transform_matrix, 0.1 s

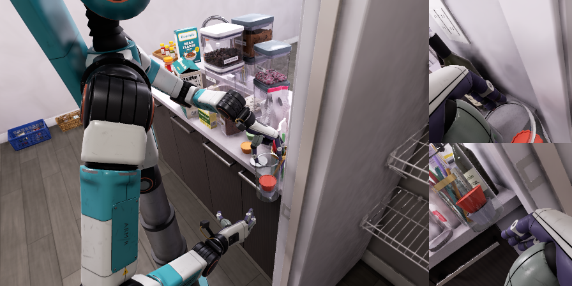R 265 -77 915, 30 90 -31, 95 -32 0, 93, tips 15 -10 122, 21 103 119, 4 105 123, -13 105 119, -28 102 98. L 404 -42 1100, -4 -23 -97, -98 19 -1, 62, tips 15 -9 123, 24 -86 123, 6 -86 123, -8 -28 64, -17 -31 56. Camera 72 -610 1650, 21 78 -59, 94 -32 -9
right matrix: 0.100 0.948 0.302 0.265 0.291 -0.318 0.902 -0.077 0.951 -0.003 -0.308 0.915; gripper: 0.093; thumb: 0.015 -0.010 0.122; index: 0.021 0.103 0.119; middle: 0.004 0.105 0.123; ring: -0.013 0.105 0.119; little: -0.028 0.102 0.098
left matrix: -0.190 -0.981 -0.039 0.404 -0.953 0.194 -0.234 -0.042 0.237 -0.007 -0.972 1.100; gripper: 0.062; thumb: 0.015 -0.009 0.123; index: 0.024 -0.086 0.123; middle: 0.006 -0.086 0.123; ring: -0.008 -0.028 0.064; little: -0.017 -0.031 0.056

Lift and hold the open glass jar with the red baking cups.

right matrix: 0.100 0.949 0.301 0.264 0.292 -0.317 0.902 -0.077 0.951 -0.002 -0.309 0.915
left matrix: -0.191 -0.981 -0.044 0.369 -0.953 0.196 -0.232 -0.027 0.236 -0.002 -0.972 1.072; gripper: 0.047; thumb: 0.020 -0.053 0.109; index: 0.022 -0.064 0.122; middle: 0.006 -0.062 0.117; ring: -0.008 -0.028 0.063; little: -0.016 -0.031 0.057
